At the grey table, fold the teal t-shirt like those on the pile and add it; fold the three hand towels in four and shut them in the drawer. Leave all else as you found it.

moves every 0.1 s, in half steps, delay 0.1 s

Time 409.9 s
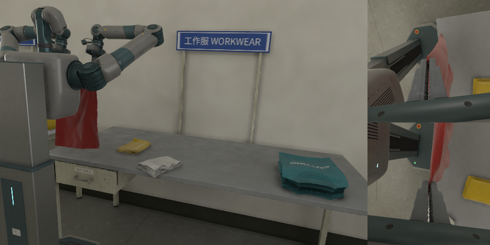C513 R370526618493597477528525593004e456462612 L309526636493597476528525593004e230467657

R506542513 L506542513
R509544522 L509544522
R513544536 L512544534
R516542545 L516542545
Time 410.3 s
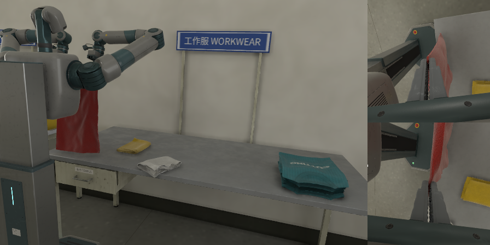C513 R371533622493597476528525593004e457467615 L310534640493597476528525593004e230472661

R518538553e505530515 L518538553502500499500
R519534557504502499500 L519534557504500499500
R521528563 L518530561
R522526566 L520526567504498499500e520518519
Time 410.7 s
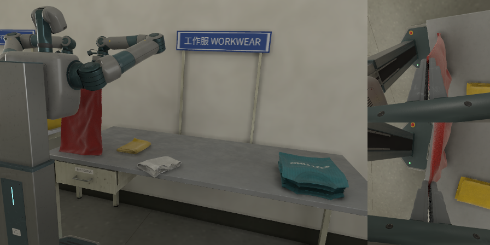C513 R374540632493597477528524593004e458472617 L313540650493597477528524593004e233476664

R524526572504500499500 L524524572504498499500e525516520
R525526576 L526524578e529516520
R526528578504500499500 L526528578504500499500
R526528578 L526530578506500498500
